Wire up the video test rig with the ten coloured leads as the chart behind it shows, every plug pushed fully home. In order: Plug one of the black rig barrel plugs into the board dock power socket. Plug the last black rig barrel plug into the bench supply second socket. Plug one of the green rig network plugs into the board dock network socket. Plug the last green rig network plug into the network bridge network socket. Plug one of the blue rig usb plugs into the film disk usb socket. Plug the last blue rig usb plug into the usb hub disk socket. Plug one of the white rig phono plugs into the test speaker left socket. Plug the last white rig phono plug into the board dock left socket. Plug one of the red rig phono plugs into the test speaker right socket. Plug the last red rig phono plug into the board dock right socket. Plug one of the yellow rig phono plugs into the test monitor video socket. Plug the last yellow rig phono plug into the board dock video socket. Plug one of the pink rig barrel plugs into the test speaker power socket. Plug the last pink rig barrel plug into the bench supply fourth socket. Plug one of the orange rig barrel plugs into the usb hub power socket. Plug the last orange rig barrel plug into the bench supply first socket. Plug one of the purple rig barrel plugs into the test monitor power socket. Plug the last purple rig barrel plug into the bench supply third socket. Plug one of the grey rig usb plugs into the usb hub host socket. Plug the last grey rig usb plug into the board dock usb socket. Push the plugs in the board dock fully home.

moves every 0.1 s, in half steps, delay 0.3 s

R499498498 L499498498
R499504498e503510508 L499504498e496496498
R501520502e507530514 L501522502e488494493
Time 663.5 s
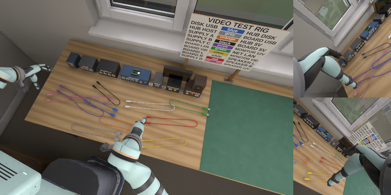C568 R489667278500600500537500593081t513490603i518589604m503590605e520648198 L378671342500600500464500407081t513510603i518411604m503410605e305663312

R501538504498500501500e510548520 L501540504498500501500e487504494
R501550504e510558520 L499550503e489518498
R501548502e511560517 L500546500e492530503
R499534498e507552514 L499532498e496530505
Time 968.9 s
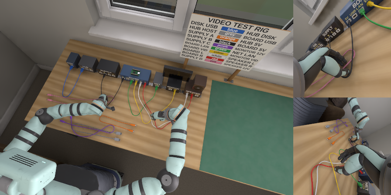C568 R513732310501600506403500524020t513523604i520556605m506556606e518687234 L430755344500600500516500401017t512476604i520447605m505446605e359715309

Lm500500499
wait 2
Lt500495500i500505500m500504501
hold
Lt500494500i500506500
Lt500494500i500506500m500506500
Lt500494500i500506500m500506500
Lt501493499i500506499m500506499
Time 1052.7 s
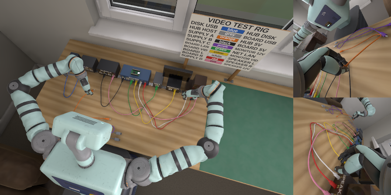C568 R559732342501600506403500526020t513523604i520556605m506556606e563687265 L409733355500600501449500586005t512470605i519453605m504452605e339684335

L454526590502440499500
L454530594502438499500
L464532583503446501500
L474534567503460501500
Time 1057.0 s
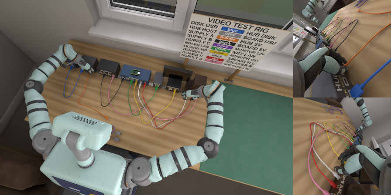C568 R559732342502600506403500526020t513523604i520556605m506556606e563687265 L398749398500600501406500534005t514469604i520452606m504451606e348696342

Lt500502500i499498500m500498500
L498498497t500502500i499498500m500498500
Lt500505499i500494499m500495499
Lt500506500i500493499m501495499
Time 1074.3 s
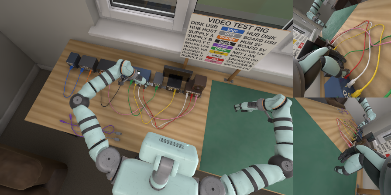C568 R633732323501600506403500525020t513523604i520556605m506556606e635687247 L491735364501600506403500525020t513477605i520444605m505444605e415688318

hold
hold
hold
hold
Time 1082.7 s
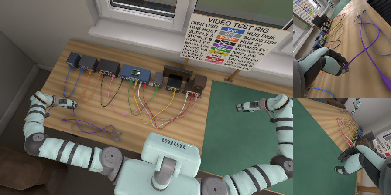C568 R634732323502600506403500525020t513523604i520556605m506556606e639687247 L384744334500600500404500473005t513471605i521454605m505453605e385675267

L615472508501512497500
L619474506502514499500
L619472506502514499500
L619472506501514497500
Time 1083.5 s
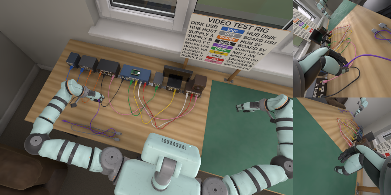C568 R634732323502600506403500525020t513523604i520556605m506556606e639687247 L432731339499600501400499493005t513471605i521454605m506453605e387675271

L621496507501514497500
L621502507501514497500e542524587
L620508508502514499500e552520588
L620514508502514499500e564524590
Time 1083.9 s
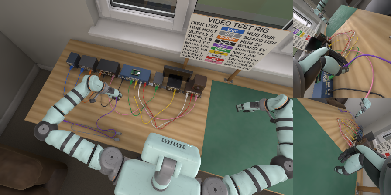C568 R634732323502600506403500525020t513523604i520556605m506556606e639687247 L459729342500600501400499504005t513471605i521455605m506452606e391680287

L619518506501514497500e573526586
L619522506501514497500e581524581
L617524507502514499500
L617526507502514499500
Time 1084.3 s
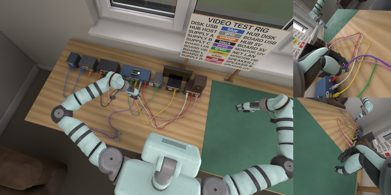C568 R634732323502600506403500525020t513523604i520556605m506556606e639687247 L485732344500600501401500515005t513471605i521455605m506452606e404684306

L617526507502514499500
L614524507502514499500
L601526508503512498500
L581530511503508498500
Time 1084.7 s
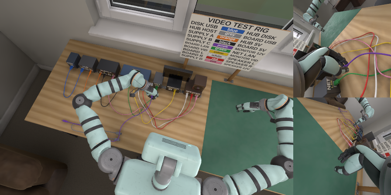C568 R635732323502600506403500525020t513523604i520556605m506556606e639687246 L512738347500600501403500526005t513471605i521455605m506452606e425689321

L555534514502506499500
L526538519
L508530516
L502512506
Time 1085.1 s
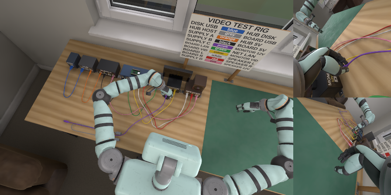C568 R635732323501600506403500525020t513523604i520556605m506556606e639687246 L530744350500600502405500533005t512471605i521455605m506452606e443694327

hold
hold
hold
hold
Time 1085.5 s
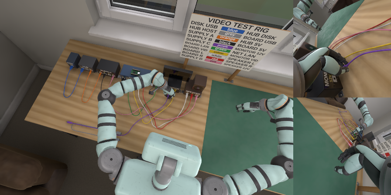C568 R635732323501600506403500525020t513523604i520556605m506556606e639687246 L532749352500600502406500533005t512471605i521455605m506452606e446697328

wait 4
L496498498
hold
L496496498
hold
hold
L503498512494498502500
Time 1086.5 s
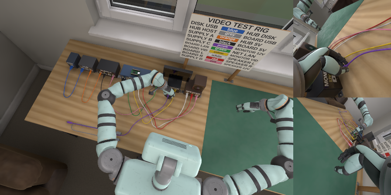C568 R635732323501600506403500525020t513523604i520556605m506556606e639687246 L531749352500600502406500533005t512471605i521455605m506452606e445697328

L509498525489498502500
L511498524491498501500
L508498519494498502500
L503498515
L500496512
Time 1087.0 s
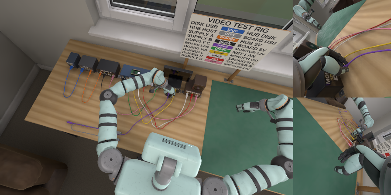C568 R635732323501600506403500525020t513523604i520556605m506556606e639687246 L533749355499600497405500532005t512471605i521455605m506452606e451698328

L499496510
L497496509
L496496512
L499498513
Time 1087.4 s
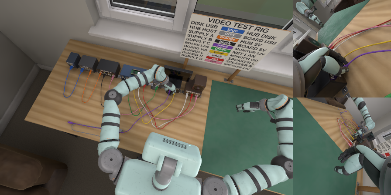C568 R635732323501600506403500525020t513523604i520556605m506556606e639687246 L534749359499600494405501531005t513471605i521454605m506452606e454699328

L496498512
L493498512
L498496511
L501494509
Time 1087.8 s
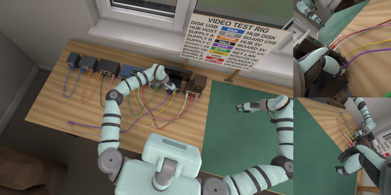C568 R635732322501600506403500525020t513523604i520556605m506556606e639687247 L534749360499600494405501532005t514470604i522453605m506451606e455699328

L501498509
L504502509
L499504510
L495504510
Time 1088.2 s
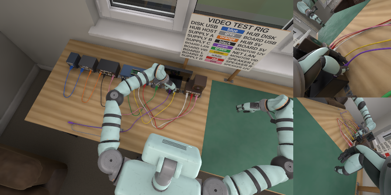C568 R634732322501600506403500525020t513523604i520556605m506556606e639687247 L534748360499600494405501532005t515469604i522453606m506451606e456699328

L493500512t498482493i495512495m499512494
L495494508
L494494502
L493494497
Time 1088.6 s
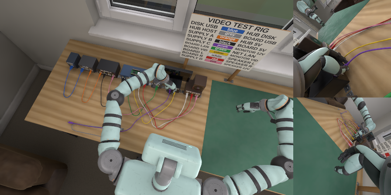C568 R635732323501600506403500525020t513523604i520556605m506556606e639687247 L534749361499600494405501532005t515469604i522452606m506451606e457699328

hold
L494496499
hold
hold
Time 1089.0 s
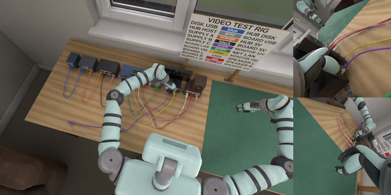C568 R635732323501600506403500525020t513523604i520556605m506556606e639687247 L534749361499600494405500532005t513469604i520452606m507451606e456699328

Lt501487495i499509497m498510496
Lt500495499i500503499m499503499
Lt500501500i500499500m500499500
Lt500501500i499499500
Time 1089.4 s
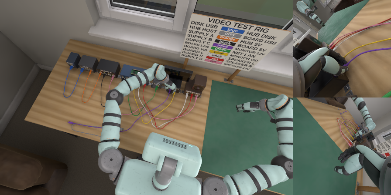C568 R635732323501600506403500525020t513523604i520556605m506556606e639687246 L534749361499600495405500531005t513469604i520452606m506451606e455699328

Lt500502500i499498500m501499500
Lt500503499i499498499m501499499
Lt500506500i500495499m500495499
Li500494499m499495498
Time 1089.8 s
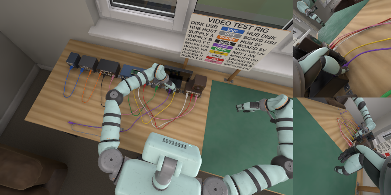C568 R635732323501600506403500525020t513523604i520556605m506556606e639687246 L534749361499600495405500531009t513470605i520449606m507448607e455699328

L498496497
Li500498500
L498494497i500501500m499499500
L498478494t500501500
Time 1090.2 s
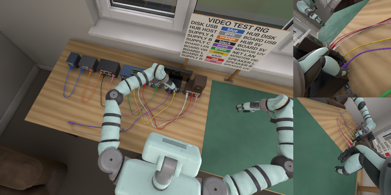C568 R635732323501600506403500525020t513523604i520556605m506556606e639687246 L534749361499600495405500531019t513476604i520444605m506444605e455698328

L497460488502500499500
L499452472508496497500m500501500
L503450457514494496500
L503456457514494496500
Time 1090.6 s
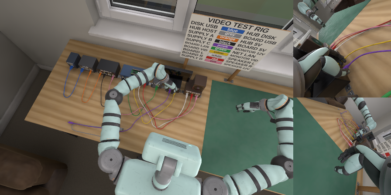C568 R635732323501600506403500525020t513523604i520556605m506556606e639687246 L534745360499600495405500531020t513476604i520444605m505443605e454696328

L503468465509494496500
L501484480
L498494494
L498496497500500500500
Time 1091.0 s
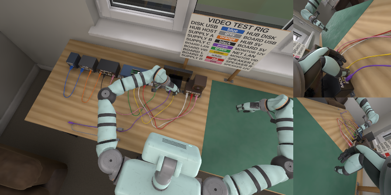C568 R635732323501600506403500525020t513523604i520556605m506556606e639687246 L535736352502600506404500526020t513477604i520444605m505444605e446690327

hold
hold
hold
L497498499
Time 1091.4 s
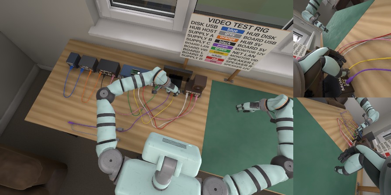C568 R635732323501600506403500525020t513523604i520556605m506556606e639687246 L535736351502600506403500526020t513477604i520444605m505444605e446690327

hold
hold
hold
B500502500
B500508500
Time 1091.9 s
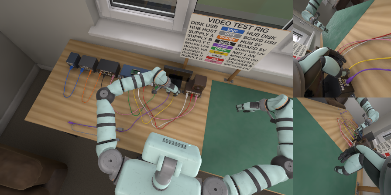C568 R635732323501600506403500525020t513523604i520556605m506556606e639687246 L535736351502600506403500526020t513477604i520444605m505444605e446690327

B500517500
B500526500
B500535500
B500542500
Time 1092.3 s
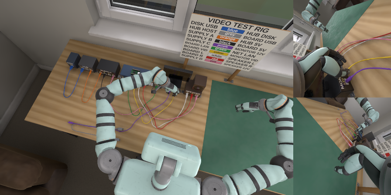C568 R632733323501600506403499525020t513523604i520556605m506556606e635687247 L532736352501600506403500526020t513477604i520444605m505444605e442690328

B500549499
B500555499
B500560500
B500564500
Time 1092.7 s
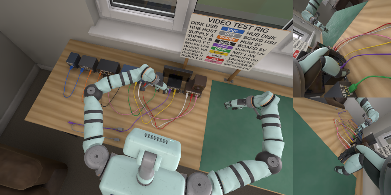C568 R614732328501600506403500525020t513523604i520556605m506556606e618687252 L514736357502600506403500526020t513477604i520444605m505444605e424690333

B500566500
B500568500
B500568500
B500566500
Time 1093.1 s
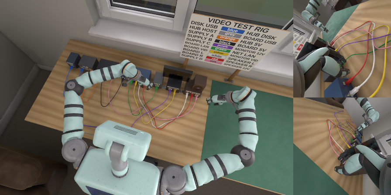C568 R587732336501600506403500525020t513523604i520556605m506556606e591687259 L487736364502600506403500526020t513477604i520444605m505444605e398690340

B500564500
B500560500
B500555500
B500550500
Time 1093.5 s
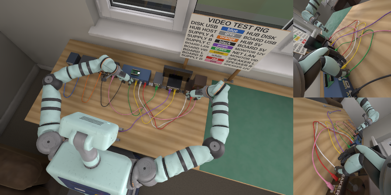C568 R558732343502600506403500525020t513523604i520556605m506556606e562687267 L459736372502600506404500526020t513477604i520444605m505444605e369690348

B499543500
B499535500
B500527500
B500518500
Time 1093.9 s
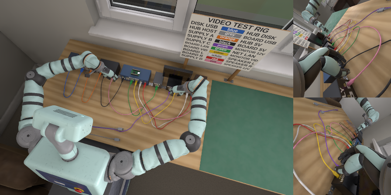C568 R536732349502600506403500525020t513523604i520556605m506556606e540687273 L437736378502600506404500526020t513477604i520444605m505444605e348690354

B500509500
hold
hold
hold
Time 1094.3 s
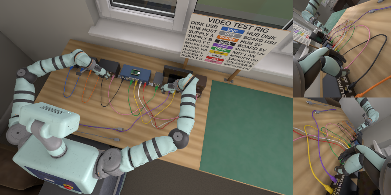C568 R527732352502600506403500525020t513523604i520556605m506556606e532687275 L428736380502600506404500526020t513477604i520444605m505444605e339690356

hold
hold
R477498494500494500500 L476498504
R455500486500488500500 L454498511
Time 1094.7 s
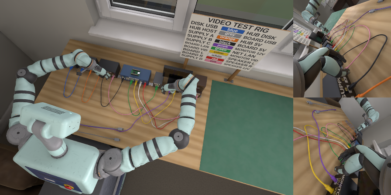C568 R528732351501600506403500525020t513523604i520556605m506556606e532687275 L429736380502600506404500526020t513477604i520444605m505444605e339690356

R432498480500482500500 L430496517
R415498476500476500500 L410496523
R399500473498470501500 L396496527
R389504470498466501500 L387498531
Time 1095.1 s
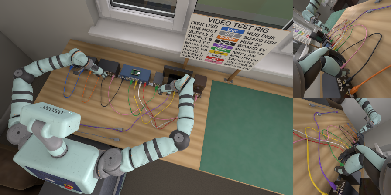C568 R520733349501600506401500517020t513523604i520556605m506556606e533687273 L420736383502600506403500526020t513477604i520444605m505444605e332690355

R387504469498466501500 L384498531
R385502467498466501500 L387496531
R385502467498466501500 L397496529
R387504469498466501500 L408498524
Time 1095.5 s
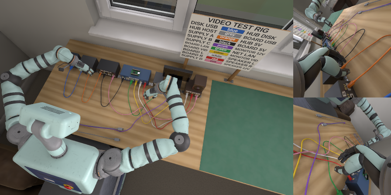C568 R497734342500600505400501493020t513523604i520556605m506556606e533687273 L396736389502600506403501526020t513477604i520444605m505444605e316690349

R384504468498466501500e480506554 L428498518
R385504467498466501500e472504564 L451498513
R387502469498466501500 L474496505
R387504469498466501500 L493496500
